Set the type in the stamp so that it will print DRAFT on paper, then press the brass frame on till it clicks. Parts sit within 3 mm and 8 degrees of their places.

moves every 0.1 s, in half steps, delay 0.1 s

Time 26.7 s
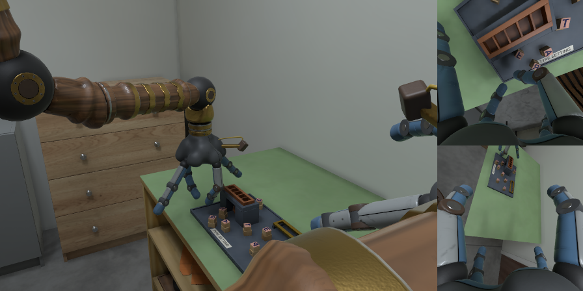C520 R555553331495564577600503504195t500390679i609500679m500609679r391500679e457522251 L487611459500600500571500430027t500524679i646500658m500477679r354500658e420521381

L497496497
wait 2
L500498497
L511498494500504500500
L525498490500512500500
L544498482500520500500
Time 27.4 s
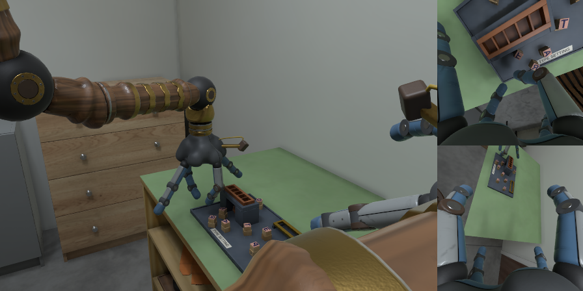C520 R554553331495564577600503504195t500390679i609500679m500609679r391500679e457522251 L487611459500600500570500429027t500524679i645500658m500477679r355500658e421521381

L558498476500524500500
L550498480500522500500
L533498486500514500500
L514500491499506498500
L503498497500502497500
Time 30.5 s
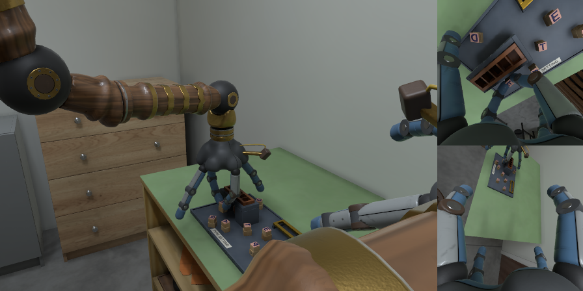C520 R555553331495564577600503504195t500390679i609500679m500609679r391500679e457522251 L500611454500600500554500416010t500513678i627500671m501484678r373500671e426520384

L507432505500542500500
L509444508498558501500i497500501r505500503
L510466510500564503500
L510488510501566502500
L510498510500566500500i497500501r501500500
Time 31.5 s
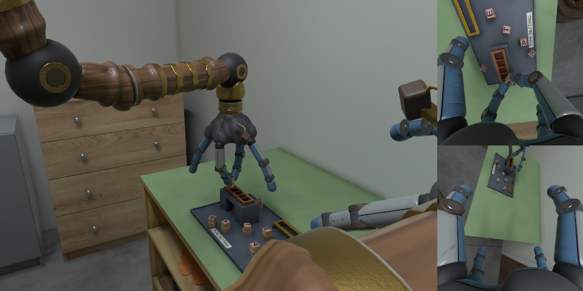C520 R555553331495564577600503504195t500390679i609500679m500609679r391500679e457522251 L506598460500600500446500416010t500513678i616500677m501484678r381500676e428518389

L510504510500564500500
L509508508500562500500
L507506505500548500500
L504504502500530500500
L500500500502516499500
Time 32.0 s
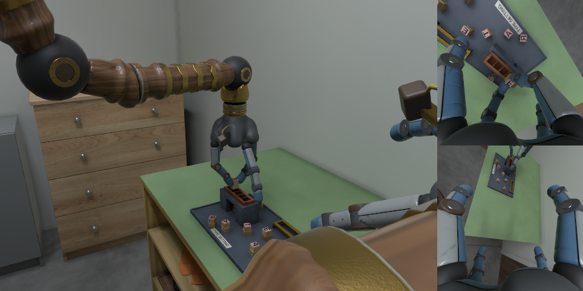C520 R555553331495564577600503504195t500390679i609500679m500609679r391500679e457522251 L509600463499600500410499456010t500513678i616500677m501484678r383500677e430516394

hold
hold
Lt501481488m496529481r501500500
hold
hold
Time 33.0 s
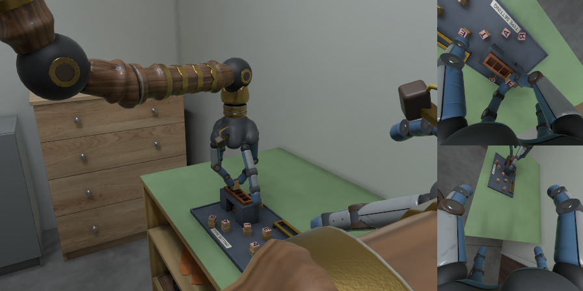C520 R555553331495564577600503504195t500390679i609500679m500609679r391500679e457522251 L509601463500600500408500460010t500514678i616500677m500484678r384500677e430516394

L497506497
L497508497
L497510497
L499508498
L499506498
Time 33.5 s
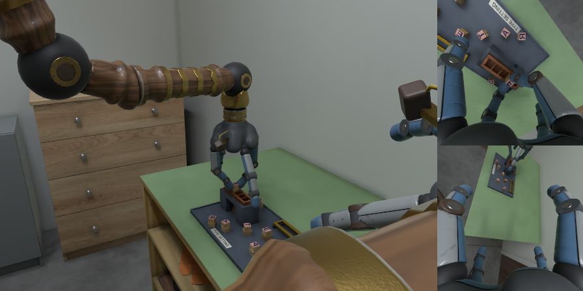C520 R555553331495564577600503504195t500390679i609500679m500609679r391500679e457522251 L509604463500600500408500460010t500513678i616500677m500484678r384500677e431516394

L500502497
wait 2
L497500497t501482489m497527482r501500500
Lt501491495m499514492
Lt500501500m500501500r499500500
Lm500499500r499500500
Lt500501500m500498500
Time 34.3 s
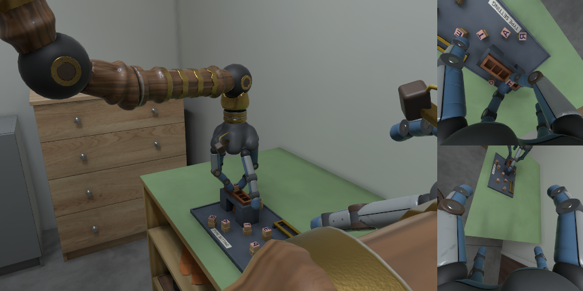C520 R554553331495564577600503504195t500390679i609500679m500609679r391500679e457522251 L509604463500600500408500460011t500514679i616500677m500484679r384500677e431516395

Lt500501499
L499498498t500502499m500496500
Lt500508499i514500493m500492500r487500493
Li517500491m499491501r481500489
Lt500505501i521500487m500494501r481500488
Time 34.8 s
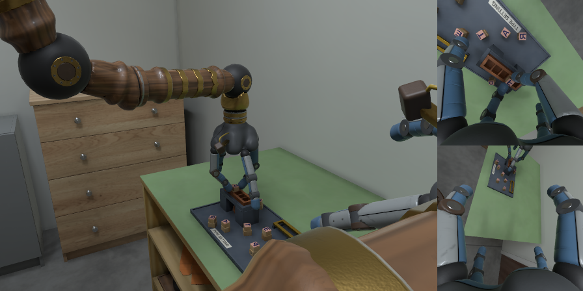C520 R555553331495564577600503504195t500390679i609500679m500609679r391500679e457522251 L509604463500600500408500460020t500519678i619500676m500480678r381500676e431516395

Lt500501501i517500487m500499501r484500489
L497494497500502500500i511500491r488500491
L502478499500510500500i508500493m500502500r492500494
L507460499500522500500r497500497
L511454501500540500500
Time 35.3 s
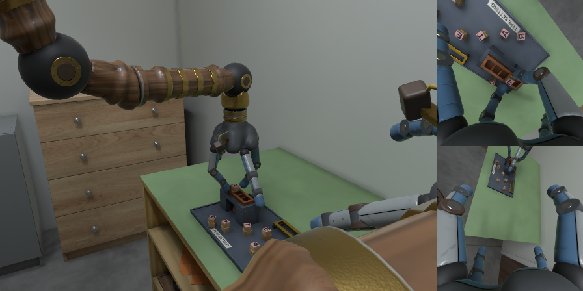C520 R555553331495564577600503504195t500390679i609500679m500609679r391500679e457522251 L509603463500600500407500464029t500524679i643500660m500476679r356500659e431516395

L516462500500556500500
L517482502500562500500r499500499
L519502505500564500500
L521516504500564500500
L520522502500564500500
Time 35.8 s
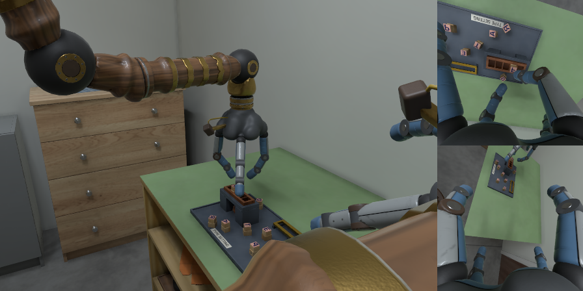C520 R554553331495564577600503504195t500390679i609500679m500609679r391500679e457522251 L514596464500600500401500515028t500524679i645500658m500476679r355500658e433514398

L517522502500564500500
L517522502500564500500
L520520502502564499500e515484531
L518520500500564500500
L515522503499562498500
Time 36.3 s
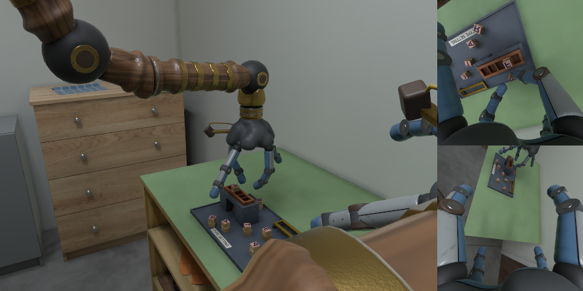C520 R555553331495564577600503504195t500390679i609500679m500609679r391500679e457522251 L520603465499600500429499570028t500524679i645500658m500476679r355500658e437511405

L520522502500562497500
L520522502502562499500
L517520502500560500500
L511514501499546498500
L507506499500530497500
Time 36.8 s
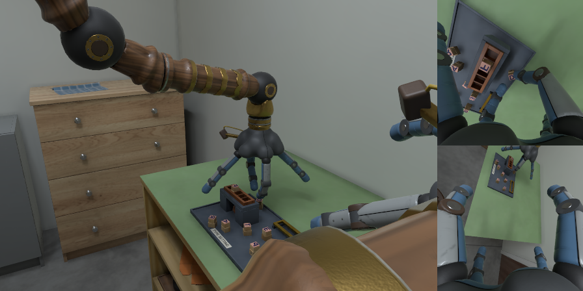C520 R555553331495564577600503504195t500390679i609500679m500609679r391500679e457522251 L525611466499600500482500598028t500524679i645500658m500476679r355500658e443505412

L502502496502514499500
L499496498
hold
hold
hold
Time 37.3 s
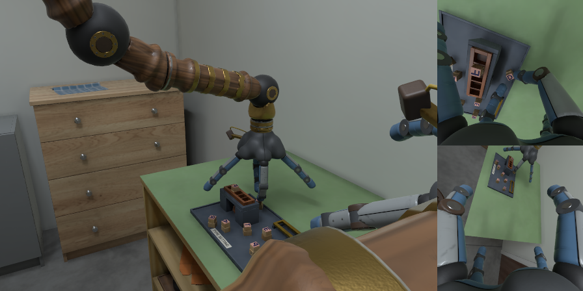C520 R554553331495564577600503504195t500390679i609500679m500609679r391500679e457522251 L526612466500600500496500600028t500524679i645500658m500476679r355500658e444504413

hold
hold
L497514497
L497530497t500497500m500503500
L497526497t500495500m500505500
L497514497t500495500m500505500
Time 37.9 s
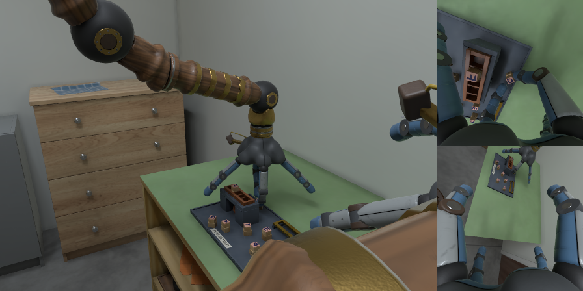C520 R554553331495564577600503504195t500390679i609500679m500609679r391500679e457522251 L526616466500600500496500600025t500522679i645500658m500478679r355500658e446503413

L497506497t500494500m500506500
Lt500495500m500506500
Lt500494500m500506500
L499496498t500496497m500507496
Lt500489493i495500505m500517489r505500505
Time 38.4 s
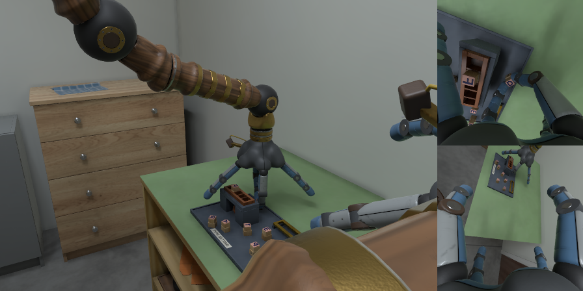C520 R554553331495564577600503504195t500390679i609500679m500609679r391500679e457522251 L526618466500600500496500600013t500516680i645500658m500483681r355500658e447502413

Lt500482488i492500506m500527481r508500506
Lt500480487m501528480r508500506
Li490500508m502527482r508500506
Li495500504r508500506
Li496500503r508500505
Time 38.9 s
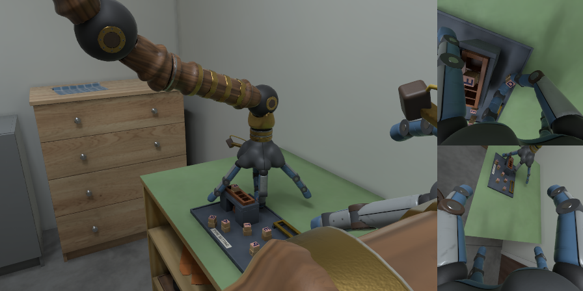C520 R555553331495564577600503504195t500390679i609500679m500609679r391500679e457522251 L526618466500600500496500600010t500515678i634500668m499485678r364500666e447502414

L497488497i497500502r508500505
L497470497i497500502r508500505
L495452491500494500500r508500505
L488436482500486500500i498500501r509500505
L478430464500472500500
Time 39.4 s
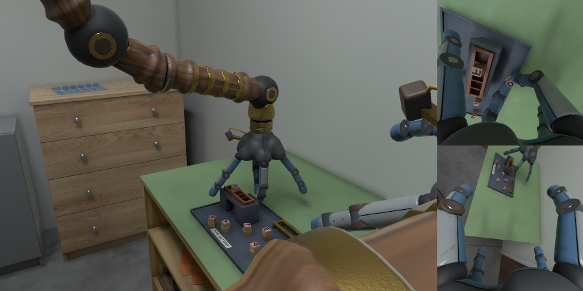C520 R555553331495564577600503504195t500390679i609500679m500609679r391500679e457522251 L526610465500600500493500600010t500515678i630500671m499485678r377500674e443505412

L464434444501456502500i498500501m503527482
L460452435501448502500i496500502r503500501
L462478438500450503500
L471500454500462503500i496500502r502500501
L484514477500480503500i496500502
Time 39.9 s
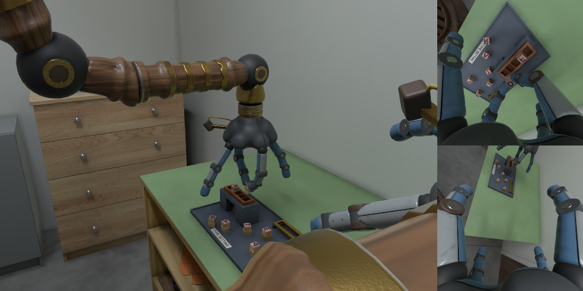C520 R554553331495564577600503504195t500390679i609500679m500609679r391500679e457522251 L517598451500600501453499588010t500515678i624500673m499485678r384500677e429516396

L494516489500492503500
Li496500502r501500500
hold
hold
Lt499481488i497500501m503527482
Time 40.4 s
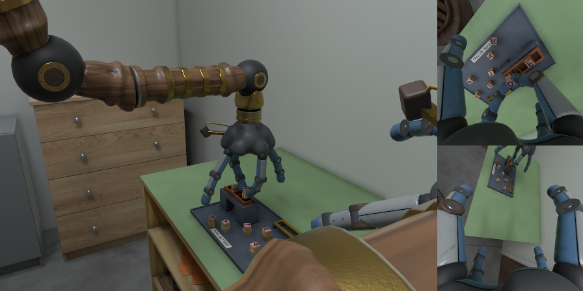C520 R555553331495564577600503504195t500390679i609500679m500609679r391500679e457522251 L516601450498600501448498585010t500515678i620500676m499485678r385500677e428517393

hold
hold
Lt499481488i498500501
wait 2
L499500498
L497502500500496500500
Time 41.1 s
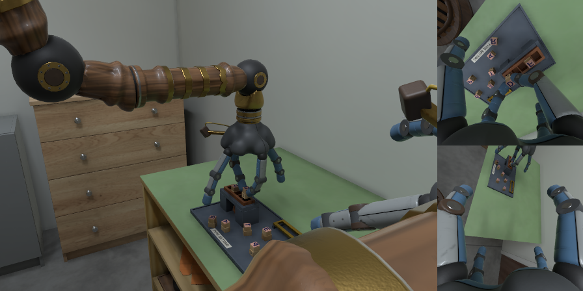C520 R555553331495564577600503504195t500390679i609500679m500609679r391500679e457522251 L516601449498600501448498585010t500515678i616500677m499485678r385500677e428517394

L497504500
L499506498500498500500
L500508497
L500508497
L497508497
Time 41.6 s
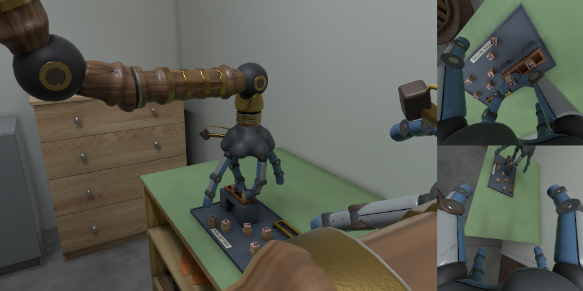C520 R555553331495564577600503504195t500390679i609500679m500609679r391500679e457522251 L516603450498600501446498584010t500515678i615500677m499485678r385500677e429517394

L497506497t499480488m504527483
L497504497
hold
L499500498
hold
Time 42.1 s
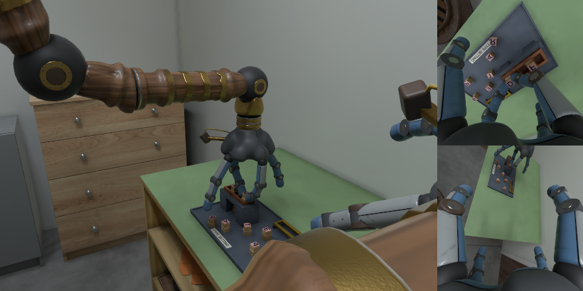C520 R554553331495564577600503504195t500390679i609500679m500609679r391500679e457522251 L516604449498600501446498584010t500514678i615500677m500485678r385500677e429517394

hold
L497502497t499488493m502517490
Lt500498499m500503499
Lt500501500m500499500
Lt500501499m500498500
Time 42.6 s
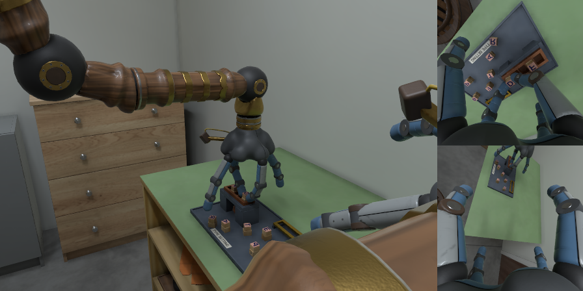C520 R554553331495564577600503504195t500390679i609500679m500609679r391500679e457522251 L516604450498600501446498584011t500516679i615500677m500485678r385500677e429517394

L499500498t500501499m500497500
L499498498t500501499m501496501
Lt500506500i510500495m501491501r490500495
Lt500506500i517500491m501490501r483500491
Lt500504500i523500486m500491501r483500490
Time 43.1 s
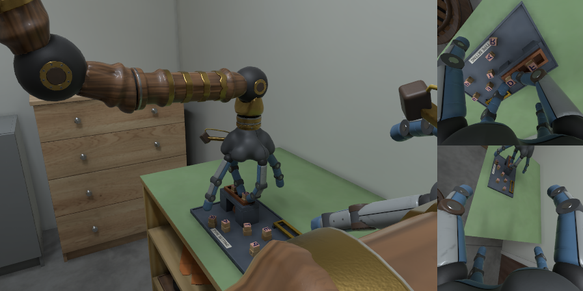C520 R555553331495564577600503504195t500390679i609500679m500609679r391500679e457522251 L516604450498600501446498584018t500520679i617500677m500482678r383500676e429517394

Li519500487m500497500r484500489
L499496498i512500490m500501500r487500490
L496484495i507500494
L490476490502504499500i505500496r494500496
L470488476499514498500
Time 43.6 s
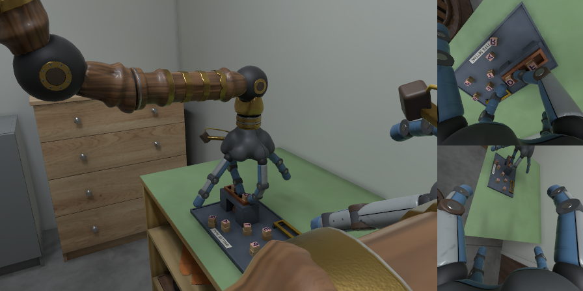C520 R555553331495564577600503504195t500390679i609500679m500609679r391500679e457522251 L515603449498600501446498584029t500524679i642500660m500475679r359500661e429517394

L453508461499524498500r497500498
L445530455499528498500
L446546456499528498500
L464542472500518500500r499500499
R499500498 L484528487500508500500
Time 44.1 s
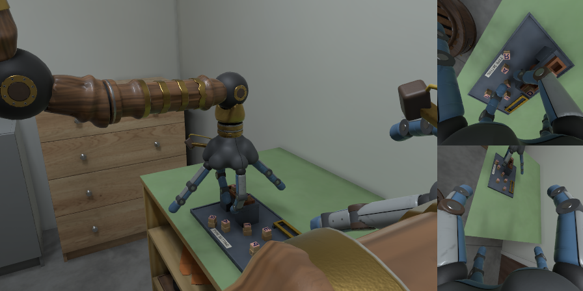C520 R554553331495564577600503504195t500390679i609500679m500609679r391500679e457522251 L504608440500600500465500594028t500524679i646500658m500476679r355500658e419522380

L496512495
hold
hold
hold
hold
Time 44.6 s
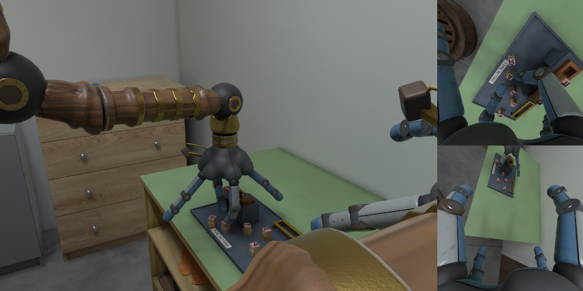C520 R554553331495564577600503504195t500390679i609500679m500609679r391500679e457522251 L502612439500600500468500595028t500524679i646500658m500476679r354500658e418522379

hold
hold
L497516500
L496530498t500498500m500502500
L496526498t500496500m500504500
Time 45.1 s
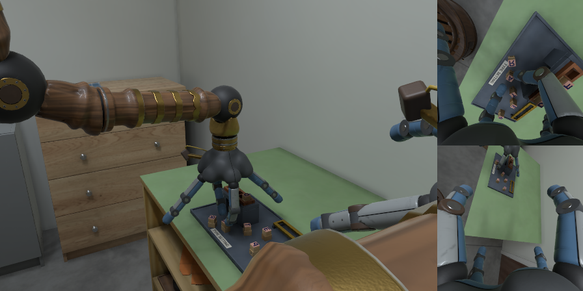C520 R554553331495564577600503504195t500390679i609500679m500609679r391500679e457522251 L502614439500600500468500595028t500524679i646500658m500476679r354500658e418522379

L497514500t500496500m500504500
L499504498t500496500m500505500
L499500498t500496500m500505500
Lt500496500m500505500
Lt500496500m500505500
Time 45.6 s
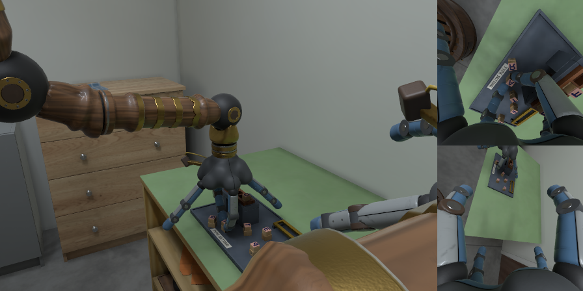C520 R554553331495564577600503504195t500390679i609500679m500609679r391500679e457522251 L502618439500600500468500595016t500517679i646500658m500482679r354500658e419522380

Lt500499500m500502499
Lt500493496i498500502m500512493r503500503
Lt500486490i494500505m500522485r508500506
Lt500481487i491500507m499528481
L499494498i492500507m499526482r508500506
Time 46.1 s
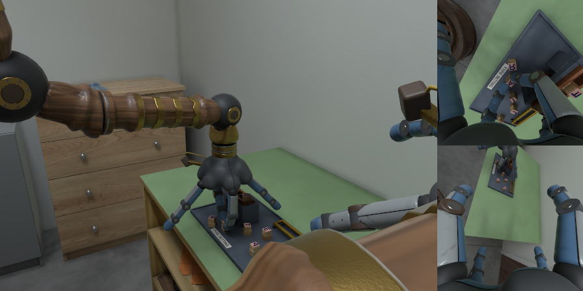C520 R554553331495564577600503504195t500390679i609500679m500609679r391500679e457522251 L502618439500600500468500595010t500515678i642500661m501485678r359500662e419522380

L499478498t500482489i492500506r508500506
L499460498500498500500i492500506r508500505
L500442503500490500500i492500505m498526483r508500505
L502432506500478500500i492500505r508500505
L506434513498462501500i493500504r508500505
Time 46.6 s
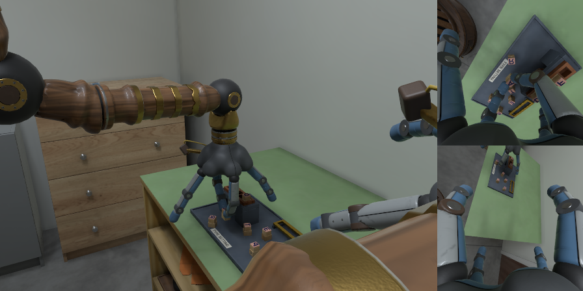C520 R554553331495564577600503504195t500390679i609500679m500609679r391500679e457522251 L502608439501600500463500593010t500515677i629500670m501485678r371500670e418522378

L509444521498446501500i493500504r509500505
L513464525500438500500r509500504
L513486525500436500500i496500502r507500503
L513496525498438501500
L510498525498438501500i497500501
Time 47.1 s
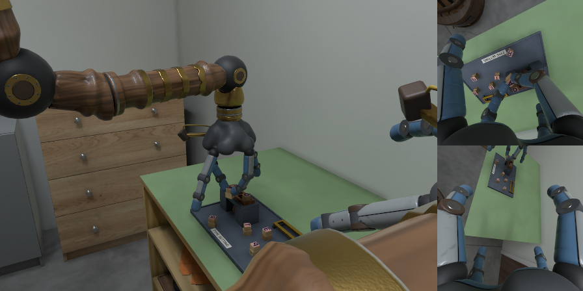C520 R554553331495564577600503504195t500390679i609500679m500609679r391500679e457522251 L505598446500600500420500560010t500515677i621500675m501485678r383500676e421521383

L510498525500436500500e515490531
L512498524502436499500i497500501e514490530
L510498525500436500500i497500501
L511500522500438500500
L511504522500438500500
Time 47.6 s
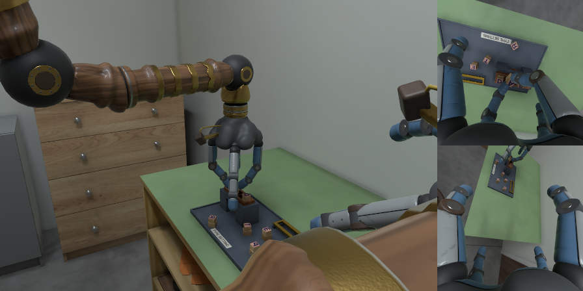C520 R554553331495564577600503504195t500390679i609500679m500609679r391500679e457522251 L509598453500600500400500502010t500515677i617500677m501485678r384500676e425518390

L511506522500440500500
L508504516502454499500
L505504509502472499500
L501500504500486500500
hold
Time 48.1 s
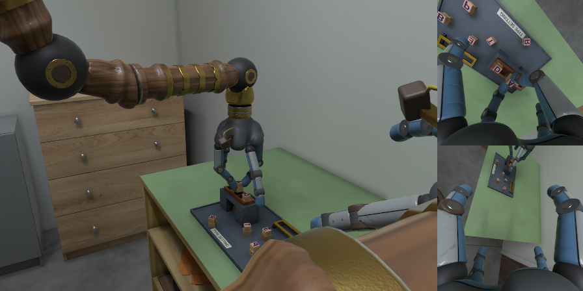C520 R554553331495564577600503504195t500390679i609500679m500609679r391500679e457522251 L511600458500600499408499460010t500515677i616500677m501485678r384500677e430516394

L497498497
hold
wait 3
L497500497
L497504497
L497506497
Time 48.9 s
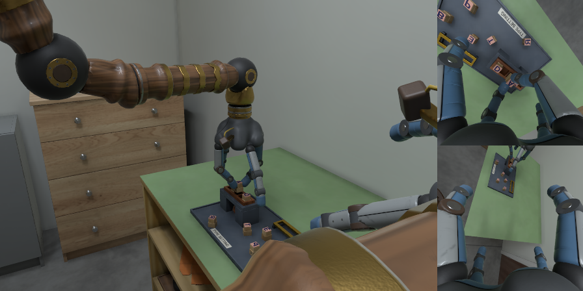C520 R554553331495564577600503504195t500390679i609500679m500609679r391500679e457522251 L511601458499600499409499460010t500515677i616500677m501485678r384500677e430516395

L497506497
L499506498
L499508498t501482489m497526483
L499508498
L499508496
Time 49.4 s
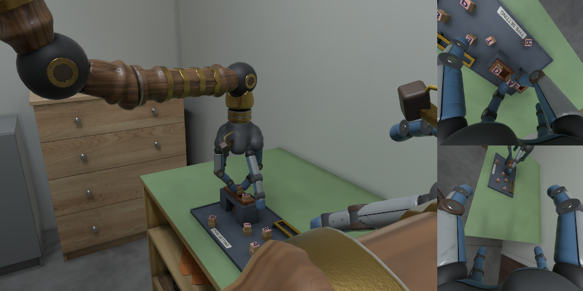C520 R554553331495564577600503504195t500390679i609500679m500609679r391500679e457522251 L511603458499600499409499460010t500515677i616500677m501485678r384500677e430516395

L499506496
hold
L499498498
hold
hold
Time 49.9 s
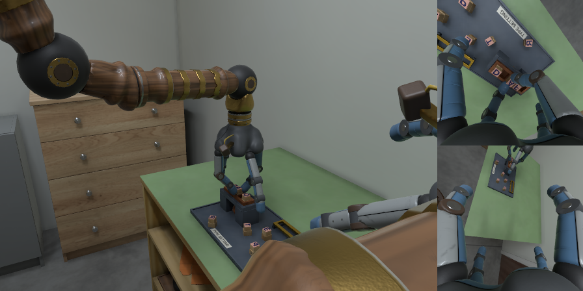C520 R554553331495564577600503504195t500390679i609500679m500609679r391500679e457522251 L511605458499600499408499460010t500515678i616500677m500485678r384500677e430516395

L499500498t500489494m498516491
Lt500498499m500503499
Lt500501500m500499500
Lt500501500m500499500
L497500497t500502499m500498499
L497498497t500502499m500497500
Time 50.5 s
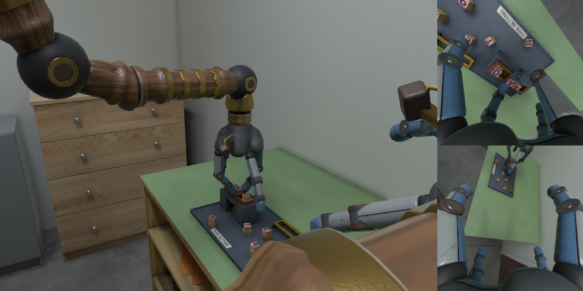C520 R554553331495564577600503504195t500390679i609500679m500609679r391500679e457522251 L511605458500600499409499460014t500518679i616500677m501484678r384500677e430516395

Lt500505500i510500495m500493501r490500495
Lt500505501i519500489m500492502r483500491
Li520500488m499491502r483500490
Li518500488m499493502r484500490
L499494498i513500491m500499500r487500491
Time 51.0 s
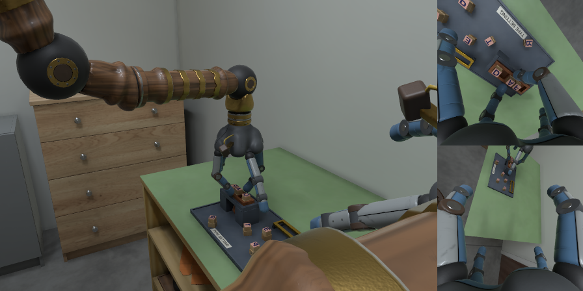C520 R554553331495564577600503504195t500390679i609500679m500609679r391500679e457522251 L511605458499600499409499460028t500523679i634500666m500475679r368500668e430516395

L497480497i508500494r489500492
L492468494500504500500i504500496
L476470481500520500500m500502500
L461482468502534499500i501500499r498500498
L448508455502546499500i503500497
